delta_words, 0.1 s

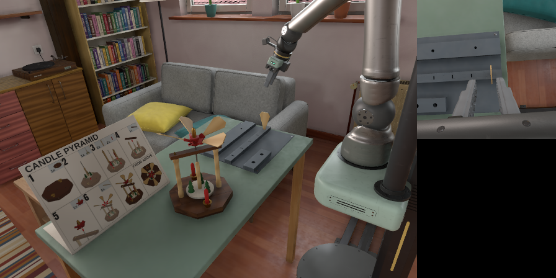R 226 402 1189, -33 92 20, 59 3 81, 28. Base. Camera 642, -4 48 88, 100 7 0

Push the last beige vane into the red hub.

R right 4 up 1 away 3 cw 1 tipleft 1 B500500500
